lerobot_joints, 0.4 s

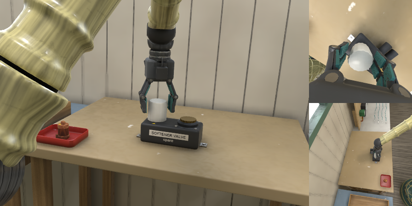R joints 159 30 -6 104 -32 -54 173, 673 -485 107, 1 0 -100, 17 -99 0, 73. Torso joints 488. Base. Camera -311 -457 386, 96 -2 -26, -1 -100 4
{"j1.pos": 159.4, "j2.pos": 29.7, "j3.pos": -5.9, "j4.pos": 104.2, "j5.pos": -31.8, "j6.pos": -53.6, "j7.pos": 173.0, "grip.pos": 65, "t1.pos": 488.2, "forward.pos": 0.0, "left.pos": 0.0, "turn_left.pos": 0.0}

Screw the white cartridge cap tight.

{"j1.pos": 159.3, "j2.pos": 29.0, "j3.pos": -6.4, "j4.pos": 104.1, "j5.pos": -30.8, "j6.pos": -53.3, "j7.pos": 167.6, "grip.pos": 65, "t1.pos": 489.1, "forward.pos": 0.0, "left.pos": 0.0, "turn_left.pos": 0.0}
